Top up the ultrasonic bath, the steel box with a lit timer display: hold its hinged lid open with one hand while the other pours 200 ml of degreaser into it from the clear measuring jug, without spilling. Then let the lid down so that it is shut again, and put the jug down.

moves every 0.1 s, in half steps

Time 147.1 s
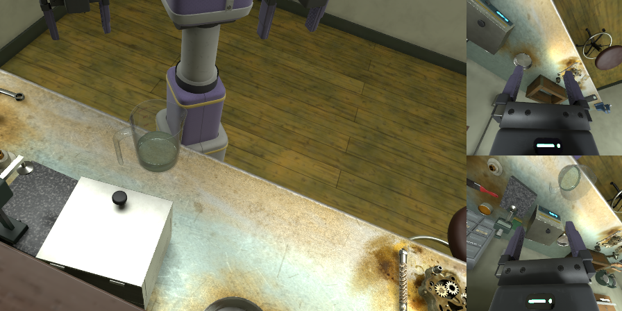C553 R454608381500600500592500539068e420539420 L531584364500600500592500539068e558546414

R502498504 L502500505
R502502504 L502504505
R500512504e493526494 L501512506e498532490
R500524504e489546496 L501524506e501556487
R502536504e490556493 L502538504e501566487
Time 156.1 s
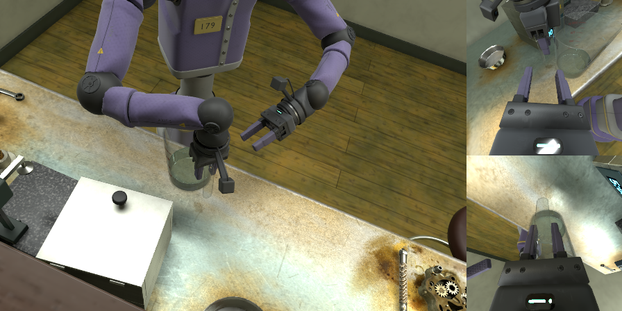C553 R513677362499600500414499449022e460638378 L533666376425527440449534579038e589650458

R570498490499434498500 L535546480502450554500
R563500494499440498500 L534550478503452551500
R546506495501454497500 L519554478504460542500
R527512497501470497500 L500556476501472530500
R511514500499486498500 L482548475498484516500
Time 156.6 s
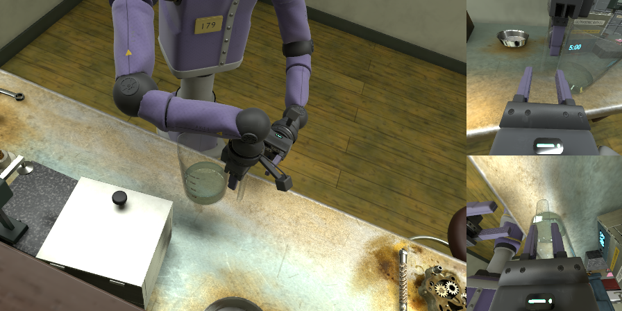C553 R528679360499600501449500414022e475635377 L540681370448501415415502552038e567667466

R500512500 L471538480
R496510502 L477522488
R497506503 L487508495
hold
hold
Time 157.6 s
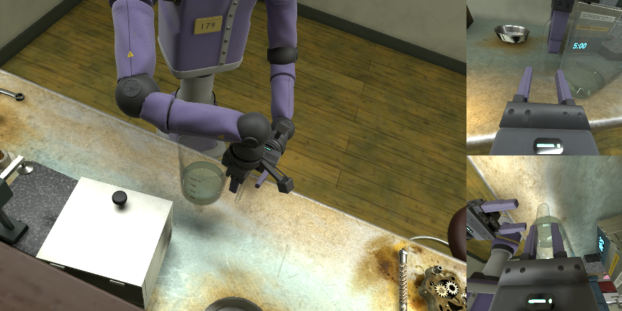C553 R528681360500600500450500413022e475636377 L536687367450500413413501550038e559670462

L497496503
hold
hold
hold
R500500504500500500528 L500498504
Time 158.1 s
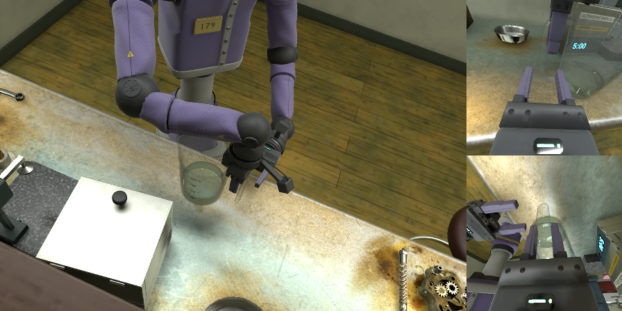C553 R528681360499600500450500413022e475636377 L536687367450500413413501550038e559670462

R501498506 L501496506
R500494504
R499488503
R499468503
R498448501e501466487
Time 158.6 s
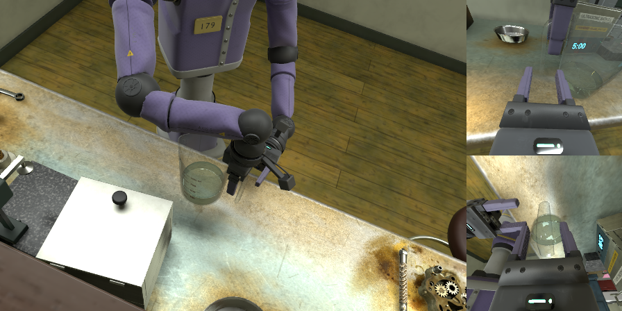C553 R529678360499600500450500413050e475635377 L536686368450500413413501550038e559670463

R497432493494504496500e494452483
R493422479486510493500e485446482
R484426459472518486500e467454486 L496502500
R475436439460526479500 L492504493
R465444432451532474500 L489506481
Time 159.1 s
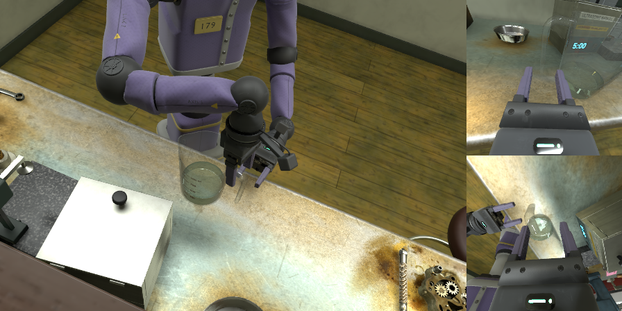C553 R526659351509597479439489422050e468623373 L535687367450500413413501550038e558670462

R456450432446534472500 L487510475
R447458441444534473500 L486508473
R439466453444536473500e431518518 L484504474500498500500
R431474468443536471500e431526527 L485504476
R423480480444536473500 L486502480
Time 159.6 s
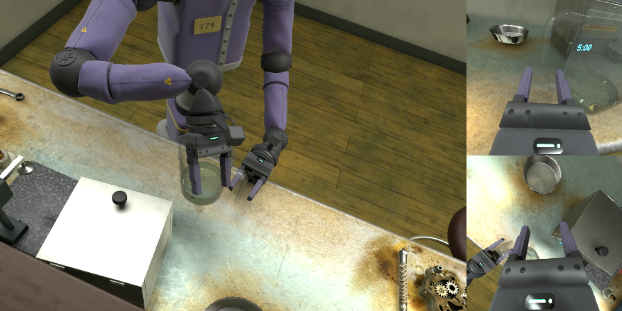C553 R510648336516569429413477457050e448625377 L531689359451500413413500549038e554670453

R414488495444536473500 L489500485
R406498510444536473500 L493500490
R399508524444536473500
R399518534446534474500
R413520540455528479500
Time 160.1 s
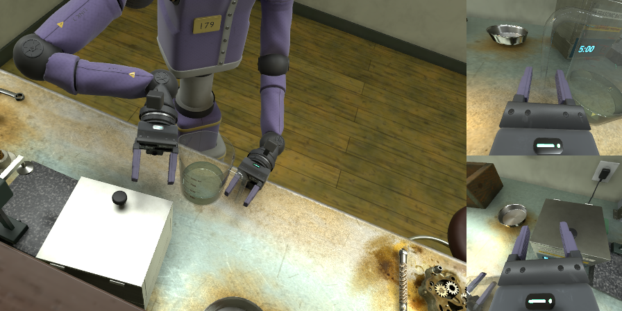C553 R487648338503525403401489494050e429630390 L529690356451500413413500549038e552669450

R431520536465522485500
R458514523479514492500
R479508512492508497500
hold
hold
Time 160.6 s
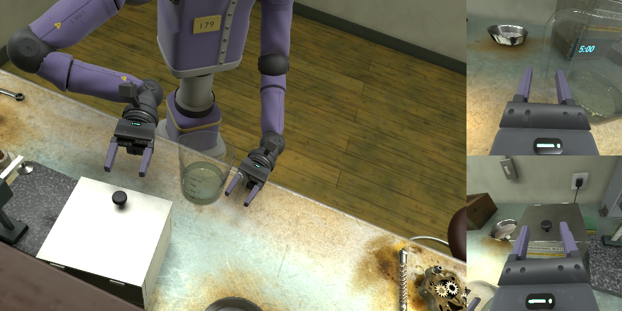C553 R474651344491504401400500509050e425632395 L530690356451500413413500549038e552669450

hold
hold
hold
L502498504
L503498503
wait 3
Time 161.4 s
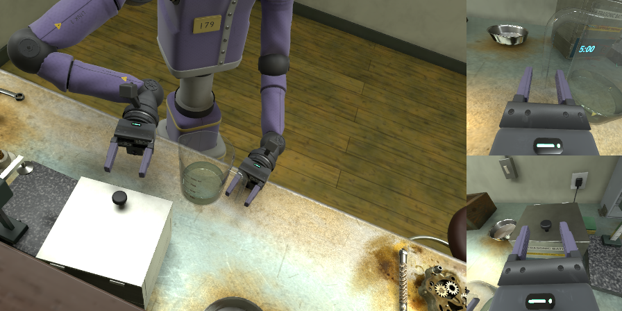C553 R474652344490504401400500510050e425632395 L530690356451500413413500549038e552669450

R500504496500500500494 L502498504500500500462
R501512487
R499520474
R497524464500502500500
R499520463
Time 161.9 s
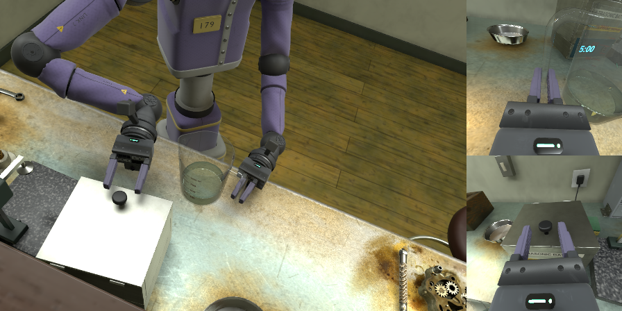C553 R473657336489504401401500511044e427633394 L530690356451500413413500549010e553669450

R499512470
R499506478
R499502487
hold
hold
hold
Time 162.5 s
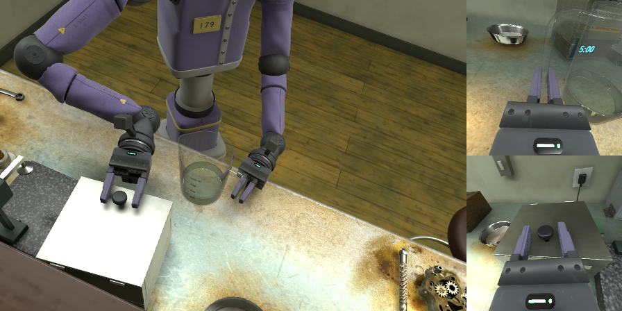C553 R473658331489504401401500511044e428634393 L530690356451500413413500549010e553669450

R502498504498500501460 L501494506500500500500
R501498502498500501460 L501488508
R502498504500500500460 L502482505501498502500
R502498504500500500460 L502476504502498504500
R502498504500500500472 L502472504
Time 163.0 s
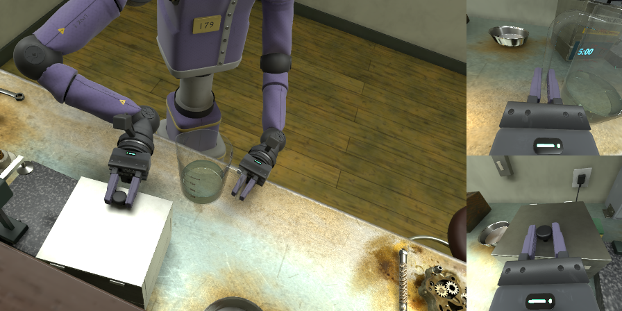C553 R472658331489504401401500511025e428634393 L530687357452501412412499548010e555669452

L503474503501498506500
L502478504
L502484504502500505500
hold
L501496502
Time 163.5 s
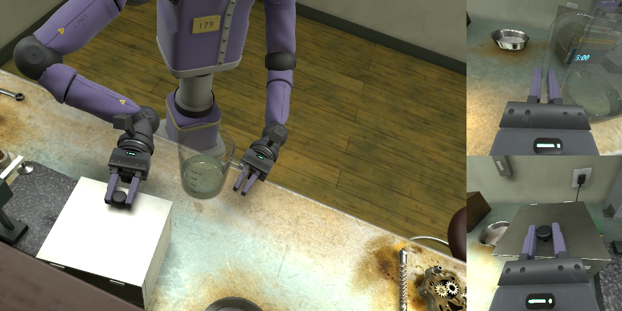C553 R472658331489504401401500511025e428634393 L530683357452501412412497548010e558669453

L501496502
L502496504500500504500
hold
hold
R503492503504500498500 L504494505502496504500
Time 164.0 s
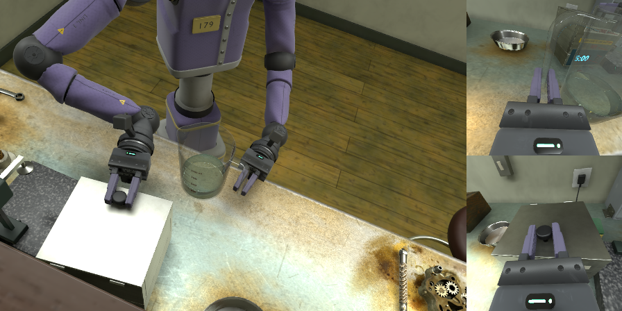C553 R472658331489504401401500511025e428634393 L530682357452500412412496548010e557669453

R502486504512500497500 L508486507502494504500
R500476500520500495500 L516472506501488502500
R498468496525500493500 L523458498501480502500
R499464492529500491500 L532442488499474503500
R498462490532500492500 L537432481499470503500
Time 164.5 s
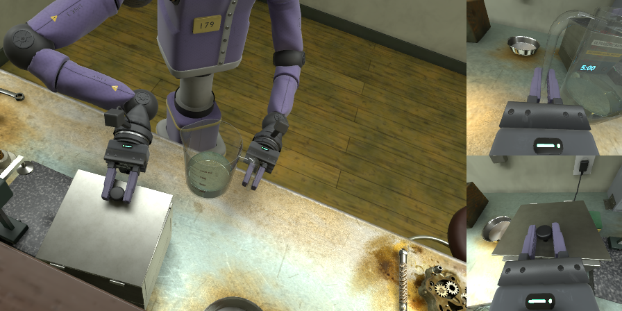C553 R472652330490525404401503511025e425627393 L535674356467501406406496533010e565667455

R496464486532500492500 L534434474500468504500
R495466485530500493500 L527444468502466504500
R494468483532500492500 L512454464501466502500
R495468480532500492500 L499462459501468502500
R495472478532502492500 L493470461499470503500
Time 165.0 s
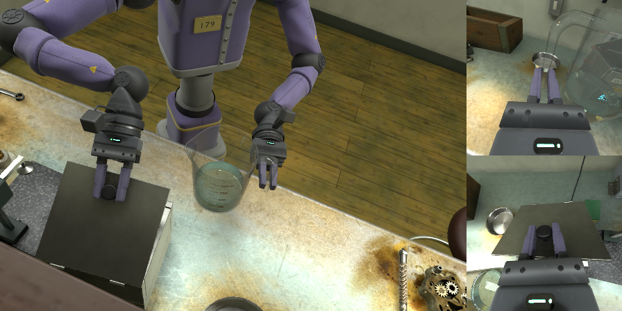C553 R471643325493553416401506512025e425620392 L541660346497501400400496503010e571660441

R494474476532502492500 L491474467499474503500
R493476475532500492500 L494482476499482503500
R492478473531500490500 L496488486499490503500
R492480473532502492500 L498492496
R491482471532502492500
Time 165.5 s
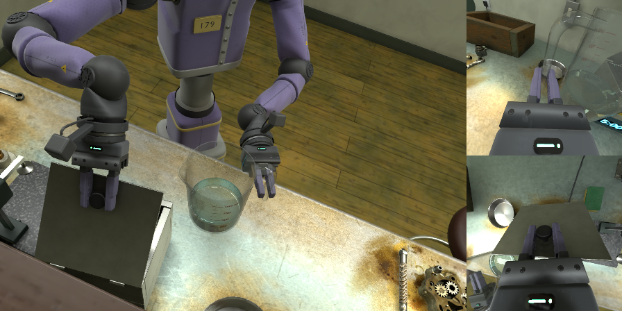C553 R469637317498577436401509514025e432617385 L539656340512501401401496488010e563660434

R492486468532502492500 L502496504497500503500
R492488468532502492500
R491492471530502493500
R492494473528502494500
R495496480521502497500
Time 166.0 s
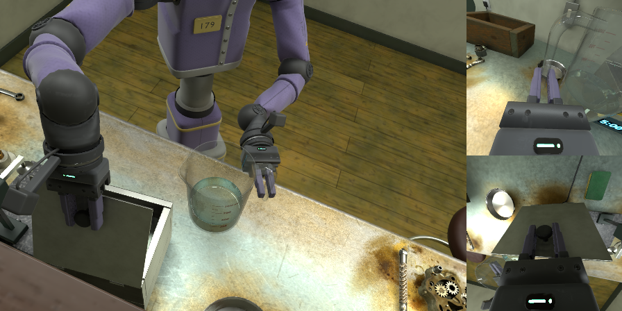C553 R467633309504591460402512517025e448610376 L539656340512501401401495488010e563660435

R498500490513502499500
hold
R500502504501502502500 L502496504
hold
hold
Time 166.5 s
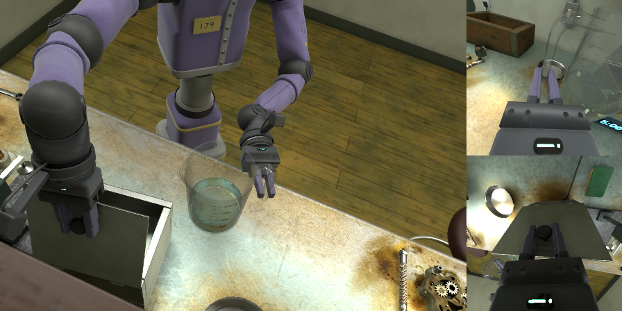C553 R466632306506595468402513518025e454606374 L539656340512501401401495488010e563660435

L500490504499500498500
L498484505500502491500
L494476501502502484500
L491468495500500476500
L487464495500498471500
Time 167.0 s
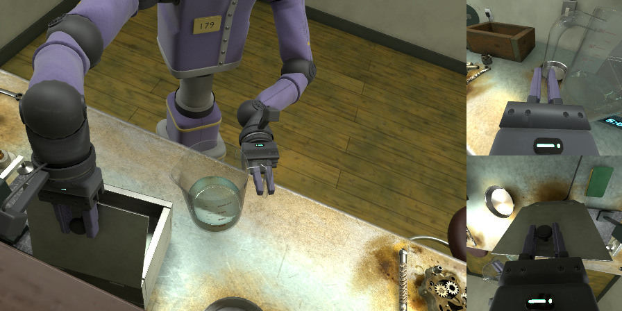C553 R466632306506594468402512518025e454606374 L538652339512500401401510489010e564658432

L485466496500496471500
L482466495500494471500
L478468495498494470500
L477468497498494470500
L475468498498494470500
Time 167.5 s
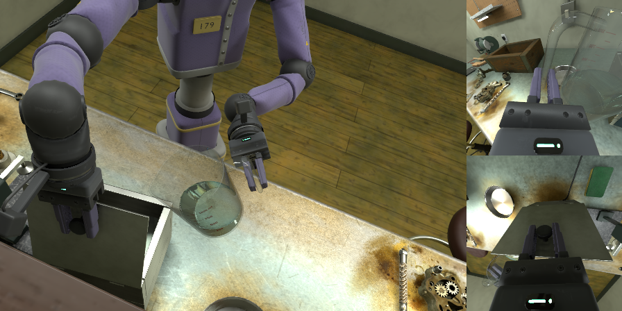C553 R466632306506595468402512518025e454606374 L533645337516497401409537484010e561654425

L474468496498494470500
L472472497498494470500
L471472500498494470500
L469472499497496469500
L466472498498496470500e479476472
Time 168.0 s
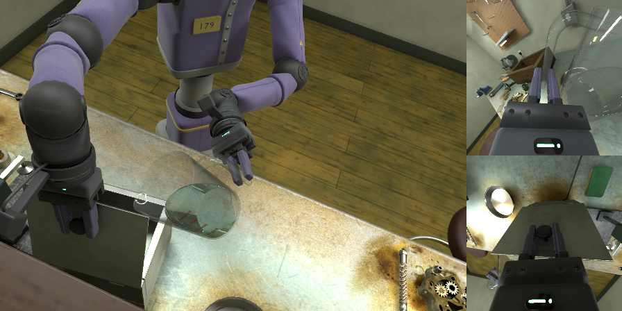C553 R466632306506595468402512518025e454606374 L525638335520491403426564478010e555650419

L466472498499498470500
L471474498501500473500
L478476499501500478500
L481478502500500480500
L486482502499500483500
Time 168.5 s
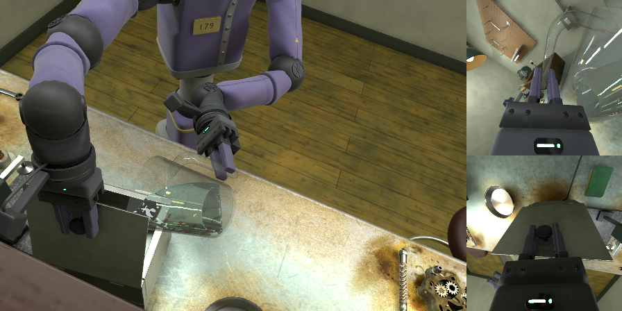C553 R466632306506595468402512518025e454606374 L516631333519486403448583478010e551645414

L488484503499500487500
L491486504500502489500
L495490502499502494500
L496490502498500496500
L497490503500498496500
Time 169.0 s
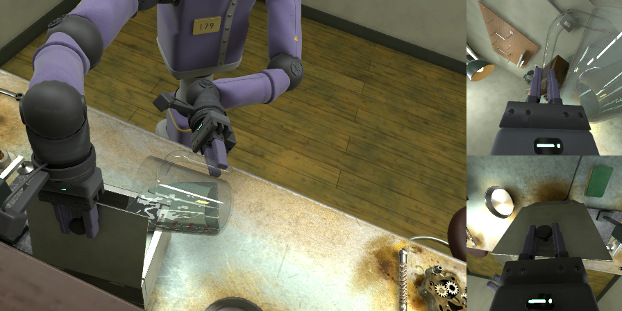C553 R466632306506595468402512518025e454606374 L513629333517485403457588479010e550643413

L495492504500500496500
L495492504498500496500
L497492503498500496500
L497492503498500496500
L495492504500500496500
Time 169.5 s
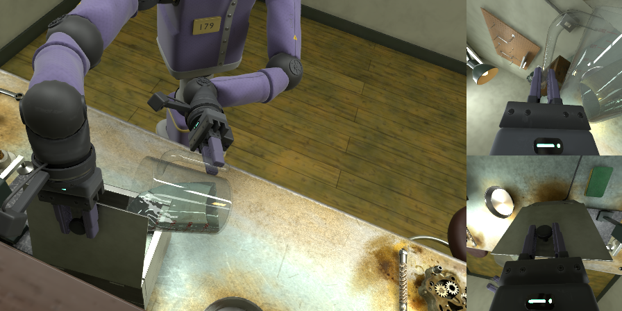C553 R466632306506595468402512518025e454606374 L512627333516484403462590479010e549642412

L495492504500500496500
L496492502498500496500
L496492502498500496500
L495492504500500496500
L495492504500500496500
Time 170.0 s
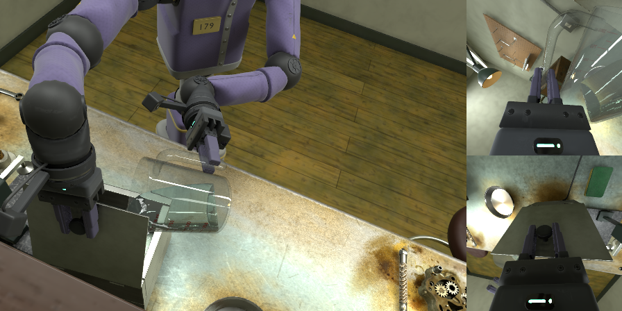C553 R466632306506595468402512518025e454606374 L510626333516485402467592480010e548641411

L495492504498502496500
L495492504500500496500
L495492504500500496500
L495492502498500496500
L496492502500500496500
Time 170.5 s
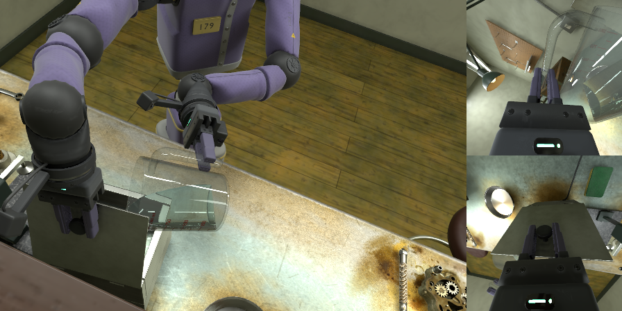C553 R466632306506595468402512518025e454606374 L508625333515484402471594480010e547640411

L497492503500500496500
L495492504498500496500
L495492504498500496500e495486494
L495492504500500496500
L497494503500500496500
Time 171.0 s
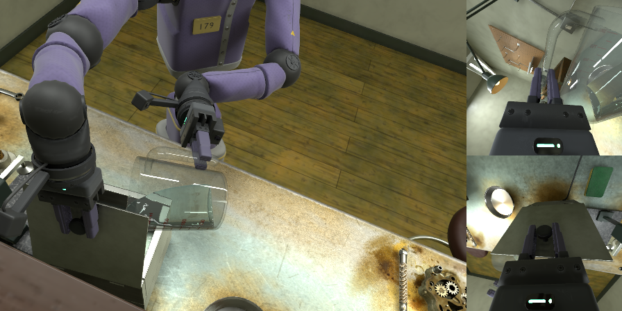C553 R466632306506595468402512518025e454606374 L507624332514484402476595481010e547638410

L497494503498500496500
L497494503499500498500
hold
hold
hold
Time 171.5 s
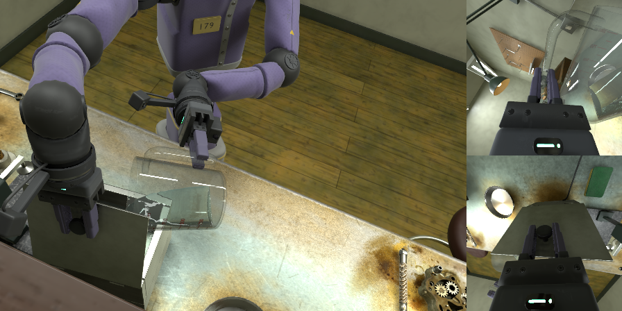C553 R466632306506595468402512518025e454606374 L506623332514484402478596481010e546637410

hold
hold
hold
hold
L504498505
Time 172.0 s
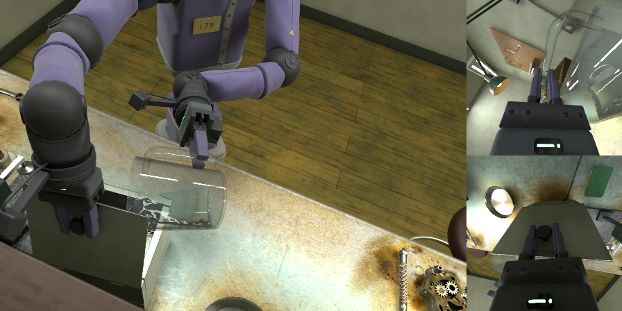C553 R466632306506595468402512518025e454606374 L506623332514484402478596481010e546637410

L506500504499500503500
L511504506498500510500
L520510506497500517500
L529518507497500523500
L535522509496500530500
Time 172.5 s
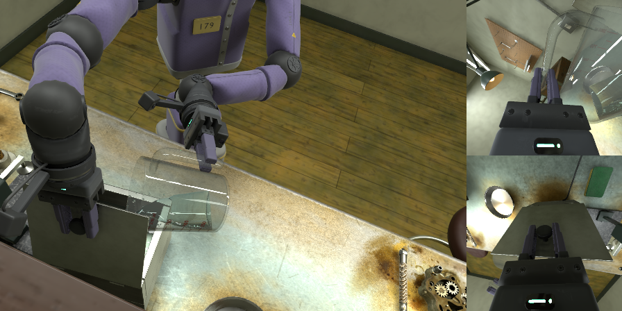C553 R466632306506595468402512518025e454606374 L510626333515484402466592480010e548640411

L535524509495500533500
L532524508497500532500
L530524508498500529500
L527520507497500528500
L520514506496498521500e507506506
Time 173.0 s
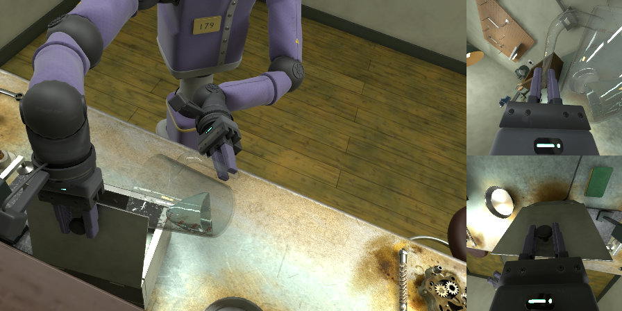C553 R466632306506594468402512518025e454606374 L517632334519487403443579478010e552647416

L514510507498498514500
L509502505
hold
hold
hold
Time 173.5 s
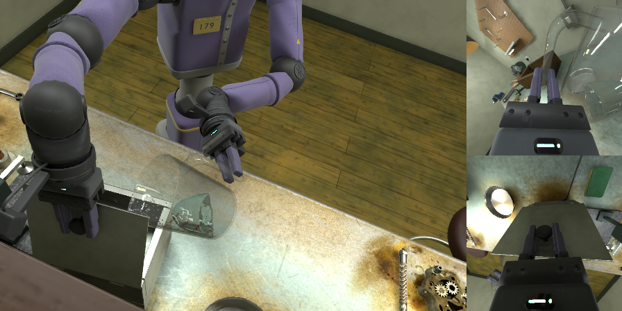C553 R466632306506594468402512518025e454606374 L520635334521487403437574477010e553647416

hold
hold
hold
hold
hold
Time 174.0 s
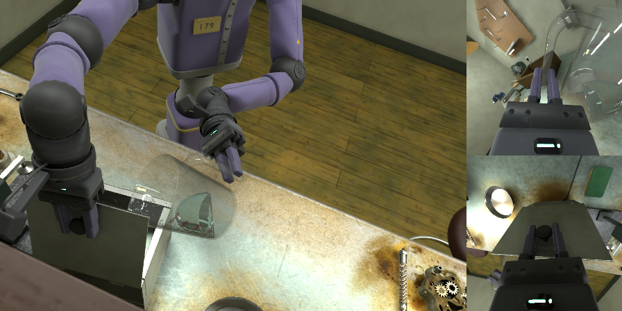C553 R466632306506594468402512518025e454606374 L520635334521487403437574477010e553647416

hold
hold
hold
R501502508 L507500506499500507500
R502500510496500502500 L515504509499502513500
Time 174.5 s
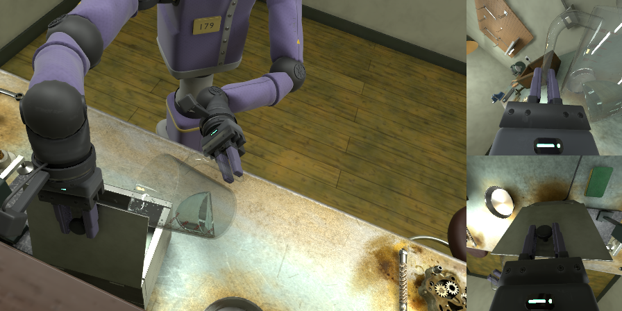C553 R466632306506594468402512518025e454606374 L520635334521488403435573477010e553648417

R504502518488500503500 L525510511500502520500
R506506528480502505500 L533518509500504529500
R508512536473500508500 L533520509500504533500
R507514541469500510500e437528531 L533520509501504532500
R507518541467500510500e441520535 L527520507502506528500
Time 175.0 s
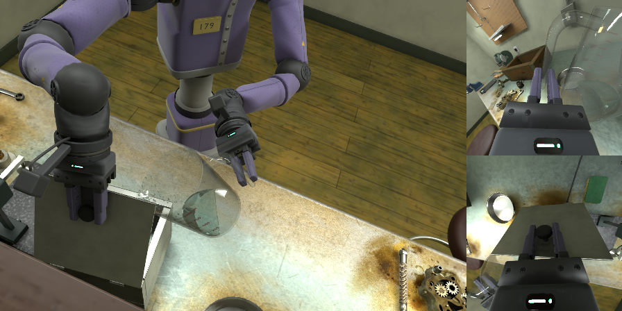C553 R468634312500586449402511517025e438614380 L528640336519494402418554480010e558652422

R508520538467500509500 L525518506499506527500
R508522536467500509500 L521518508499504527500
R507524534467498509500 L519518509500504524500
R506526532467498510500 L519520509500504524500
R507526530467500510500 L518522510500506524500
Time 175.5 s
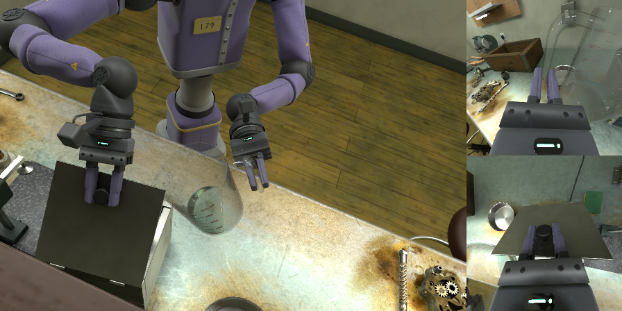C553 R470640321495565424401508514025e427618389 L534646337515498401407533485010e562655427

R506530528467500509500 L518528511499506522500e515506518
R506532528467500509500 L516530515498504521500
R505534526467500509500 L516536517497504519500
R505534522467500509500 L516540517499504518500
R505536520467500510500 L515542518499504518500
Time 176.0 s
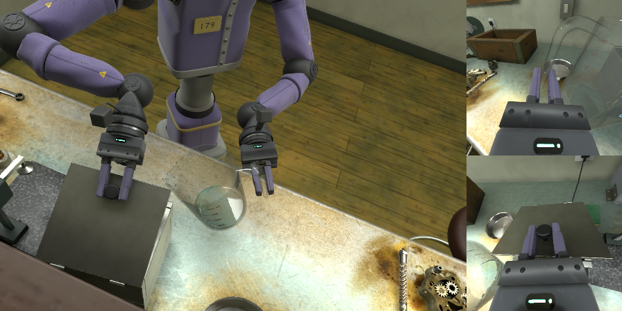C553 R471648328490537407401505512025e424623393 L538656340510500401402518490012e565659434

R504536518469498510500 L515544518497504519500
R502530514472498506500 L516544517499506518500
R503526512476500506500 L517544519500506515500
R502520510480500505500 L517542519498504516500
R501514508485500505500 L515542518498504516500
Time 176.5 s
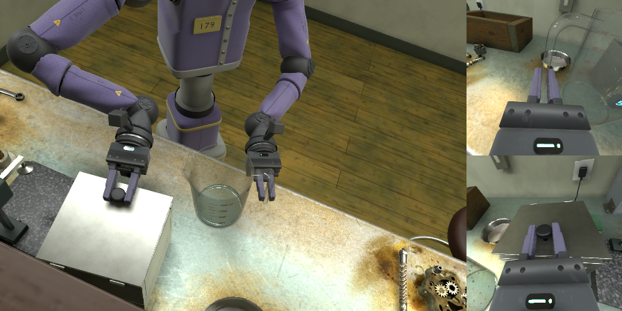C553 R472656331489512401401501511025e426631393 L542669345505500400400502495010e565663442

R501510506490500502500 L513540514499504512500e499506512
R501506506494500501500 L509538511500502509500
R500504504496500502500 L506534508
R500502504496500502500 L502528505
L502526504
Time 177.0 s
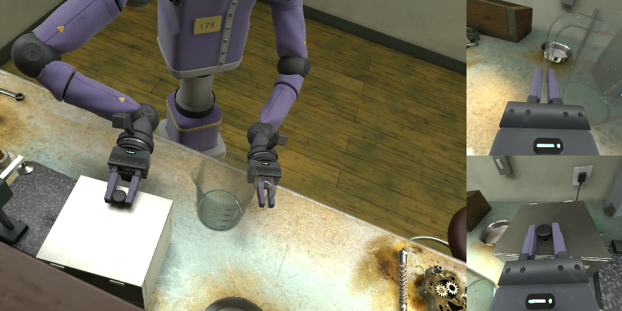C553 R472658332489506401401500511025e428633393 L544678347503500400400496497010e564665445

R502500504498500501500 L501526502
L499526503
R502500504498500501500 L502524504
L502520504
L502516504
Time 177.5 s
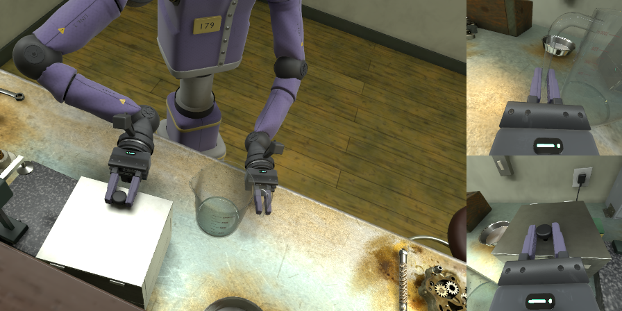C553 R472658332489504401401500511025e428634393 L544687346503500400400496497010e562665443

R500498504 L502512504
L502508504
L502504504
L500502504
L499502503
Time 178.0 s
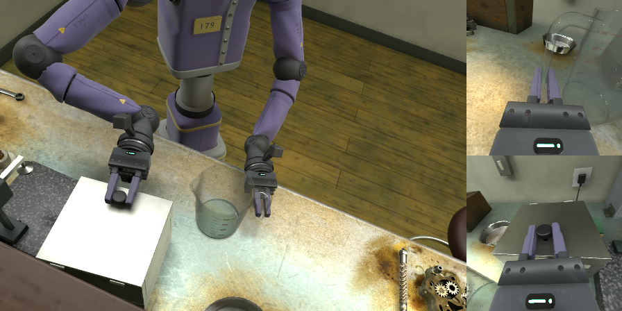C553 R472658332489504401401500511025e428634393 L544689347503499400400495497010e561665441

hold
hold
R501498506500500500540 L501500506502500499528
R501498506500500500540 L501498508500500500500
R501498506500500500540
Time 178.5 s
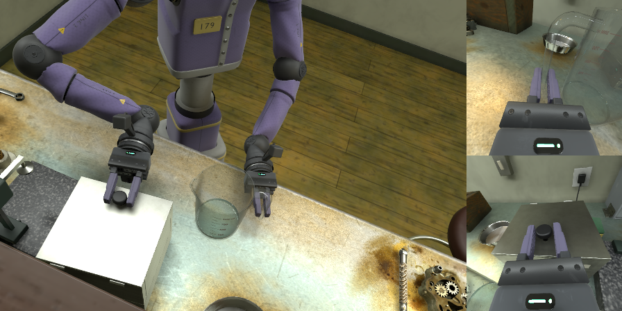C553 R472658332489504401401500511036e428634393 L544689347503499400400495497016e561665442

R503494507500500500532 L501496508
R503486512 L503496516
R505476520 L502494528
R503464531 L500488544
R505452540 L499482555
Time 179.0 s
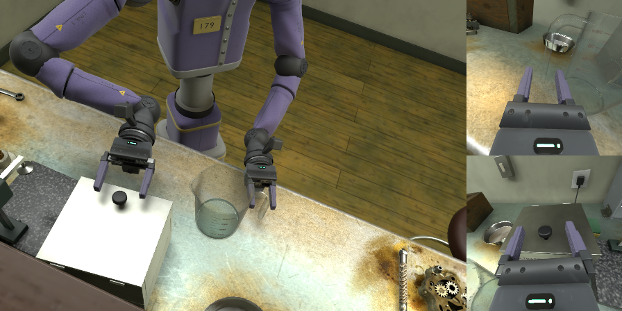C553 R472654336489505401401500511068e426632394 L544688353503500400400495497038e563666448

R506448541 L499472562e524502553
R506454537 L500466559e525498550
R504464529 L500468544e517498538
R502476519 L500476529e511498524
R502488510 L500486515
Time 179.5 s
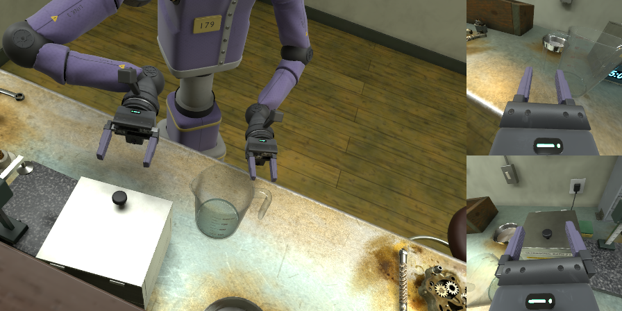C553 R473643344490505401401500510068e424629395 L544681366503500400400496497038e569666460

hold
hold
hold
hold
hold
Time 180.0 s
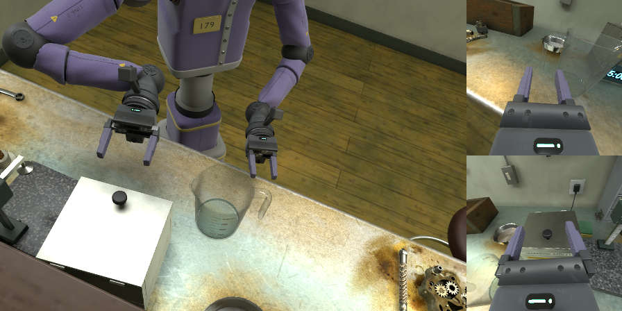C553 R474643344489504401401500511068e424629395 L544680366503499400400495497038e569666461

hold
hold
hold
hold
hold
